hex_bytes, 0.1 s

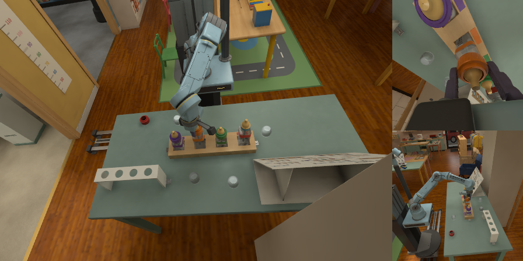R -93 641 422, 1 100 0, 37 0 93, 49. Base. Camera 806, -11 82 56, 99 13 0

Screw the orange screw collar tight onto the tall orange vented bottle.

8487FE8027FD7F8AAB661800800800
